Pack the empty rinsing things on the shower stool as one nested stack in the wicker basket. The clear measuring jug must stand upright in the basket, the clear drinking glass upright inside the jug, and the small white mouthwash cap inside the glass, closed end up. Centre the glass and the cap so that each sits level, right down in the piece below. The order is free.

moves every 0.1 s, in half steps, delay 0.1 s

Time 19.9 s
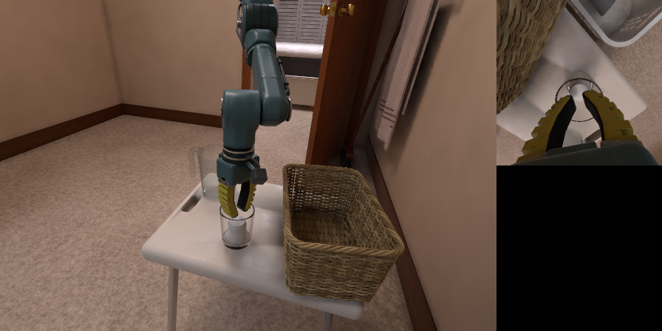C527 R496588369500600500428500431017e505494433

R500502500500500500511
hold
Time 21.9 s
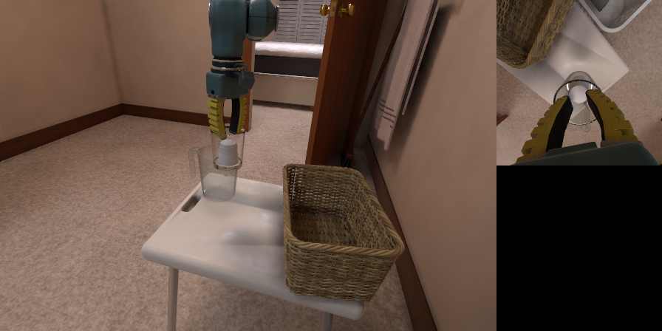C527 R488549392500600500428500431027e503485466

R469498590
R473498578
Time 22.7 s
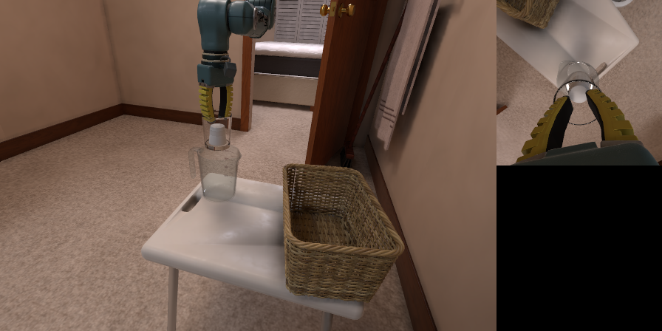C527 R480548417500600500428500431027e508484485

hold
R501510503
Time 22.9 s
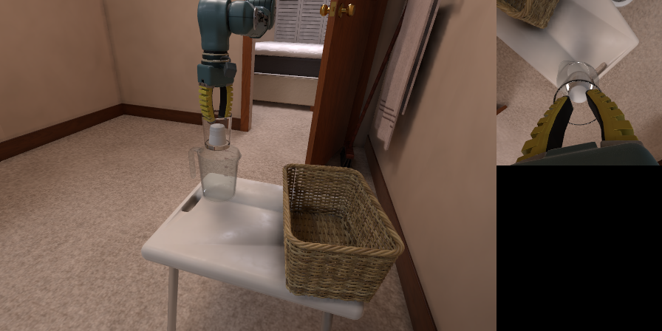C527 R480548416500600500428500431027e508484485

R503526506
R505552507
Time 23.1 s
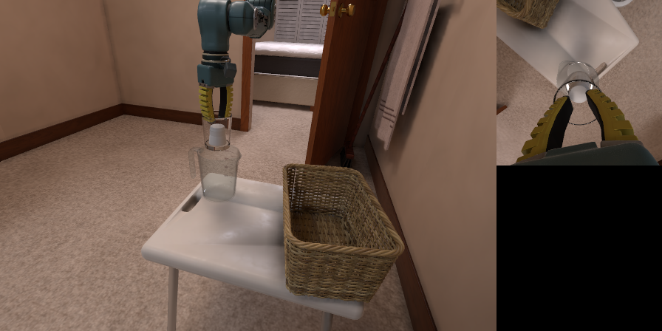C527 R480550417500600500428500431027e508484486

R503574504
R500590500
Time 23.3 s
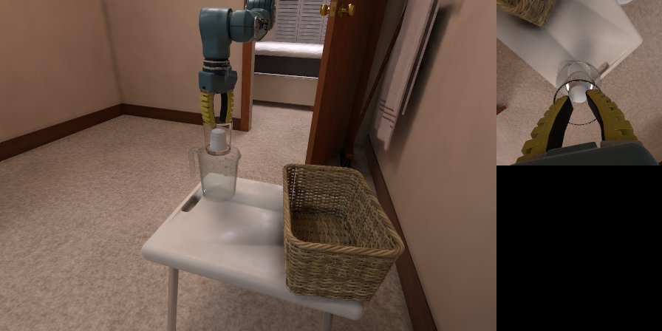C527 R480557417500600500428500431027e507486485

R500598500
R500598500
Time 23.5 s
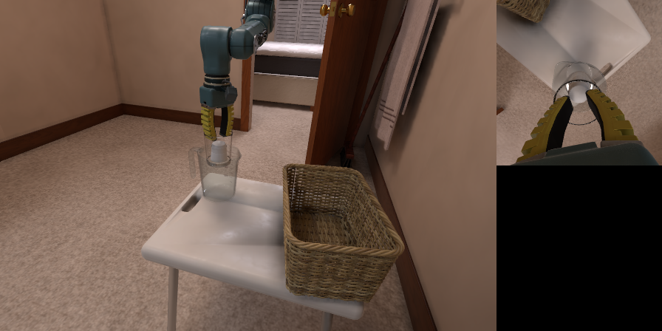C527 R480567417500600500428500431027e507489483

R500590500
R500570500
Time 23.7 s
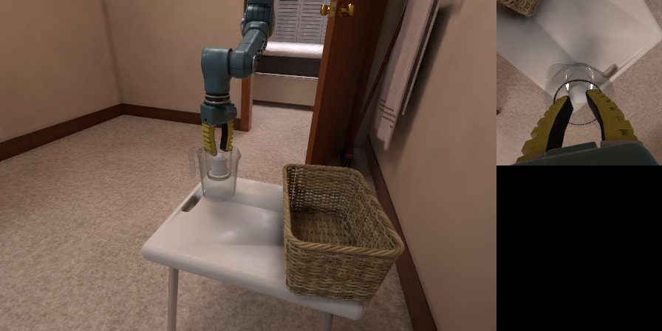C527 R480578417500600500428501431027e507492480

R500550500
R500530500
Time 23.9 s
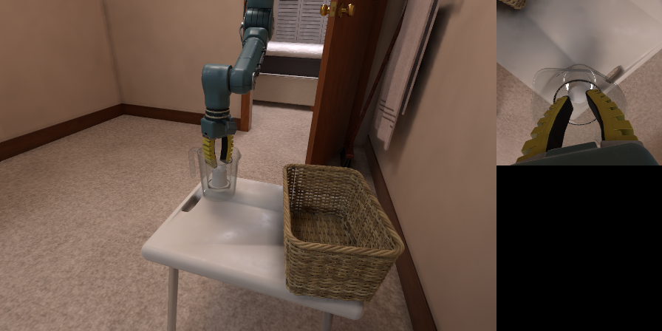C527 R480585417500600500428500431027e506494479

R500518500
R500508500
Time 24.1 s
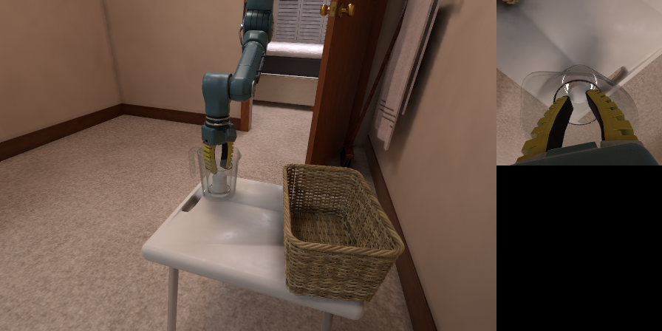C527 R480588417500600500428500431027e506495478

hold
hold
